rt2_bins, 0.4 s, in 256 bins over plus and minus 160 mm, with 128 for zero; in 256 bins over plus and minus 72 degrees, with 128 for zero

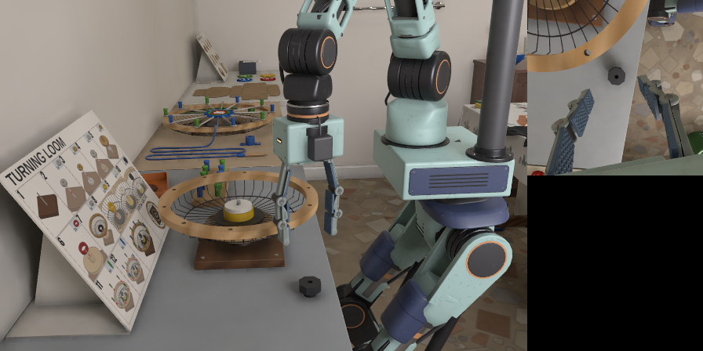R 309 351 126, 1 0 -100, -93 -36 -1, 72. Base. Camera 384 1102 487, -1 -94 -34, -100 2 -3

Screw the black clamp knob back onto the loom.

0 125 131 83 128 128 133 122 128 128 128
